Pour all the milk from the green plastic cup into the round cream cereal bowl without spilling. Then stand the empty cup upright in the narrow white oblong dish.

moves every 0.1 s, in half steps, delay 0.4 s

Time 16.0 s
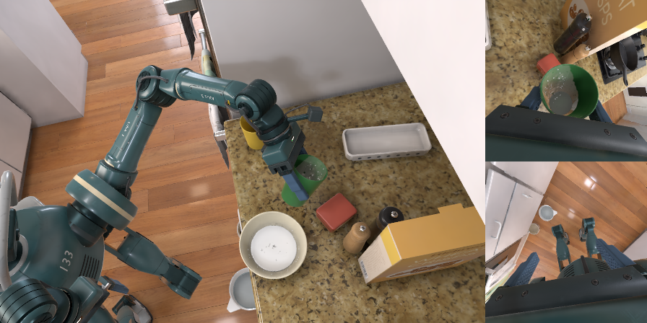C561 R409669260500600501442501419110e360628205 L519663325548575454471464411069e430646386

L604508591523456487500
L593520582519460489500
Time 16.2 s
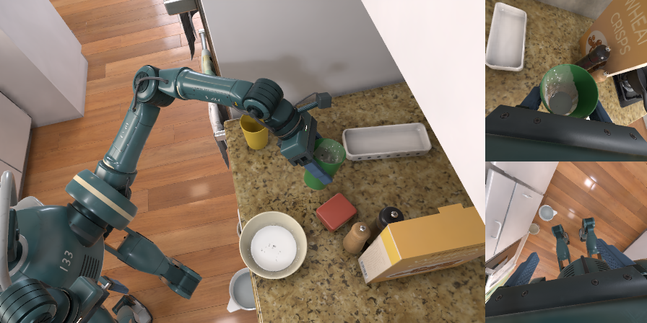C561 R409669260500600501442501419110e360628205 L528663333559574467480473406069e430643383

L581532571515464494500
L565538555511472498500
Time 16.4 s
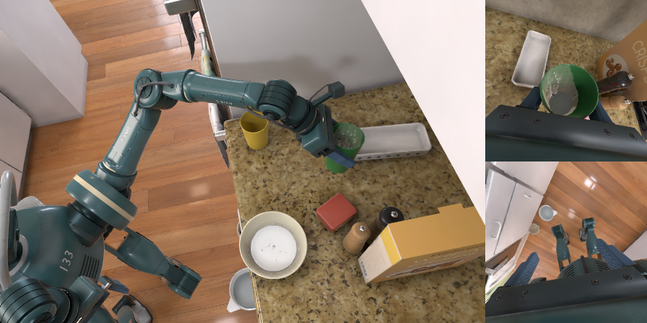C561 R409669260500600501442501419110e360628205 L543664345570570490498487401069e433640378

L552540540506478498500
L534532525502486499500
